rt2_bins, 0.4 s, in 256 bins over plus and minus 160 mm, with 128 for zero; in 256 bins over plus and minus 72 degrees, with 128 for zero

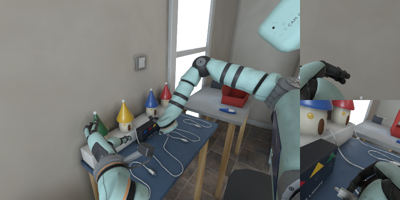R 546 -223 34, 48 -5 -88, -10 -100 0, 3, tips 15 27 91, 16 47 92, 6 38 55. L 478 170 300, 44 -87 -22, -86 -33 -40, 81, tips 13 10 103, 18 -89 104, 3 -89 105. Base. Camera 191 399 533, 53 -76 -39, -83 -56 -3

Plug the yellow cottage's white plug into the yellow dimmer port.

0 131 127 128 128 129 128 255 128 128 128 128 128 128 128 127 129 128 128 128 128 128 128 0 128 128 128 128 128 128 128 128 128 128 128 128
